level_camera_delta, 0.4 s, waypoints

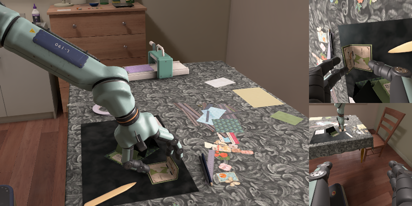R -670 311 541, 76 65 -9, -12 1 -99, 152, tips 0 -92 177, 15 90 178, -15 90 178. L -3 514 729, 36 91 22, -88 41 -25, 66, tips 0 33 174, 15 -66 178, -15 -46 177. Camera 549, 0 41 91, 100 1 0

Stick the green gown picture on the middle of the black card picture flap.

R501500500500500500500 L503509497525490515483t500496499i500500499m500515499
